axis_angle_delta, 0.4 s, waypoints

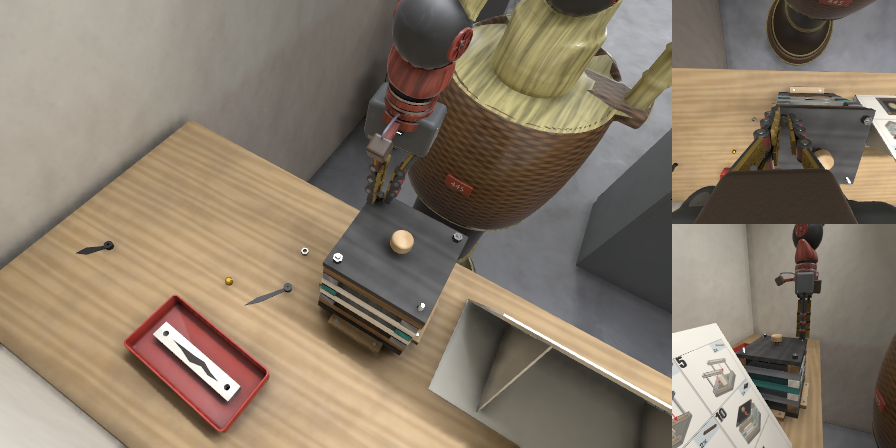R 423 -78 197, 0 0 -100, -16 99 0, 11. Base. Camera 813 65 695, -48 -27 -83, -60 80 8

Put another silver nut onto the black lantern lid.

position: 0.0 0.0 -0.1; rotation: -0.25 0.52 0.82 0.2; gripper: 2.6
base: 0.0 0.0 0.0
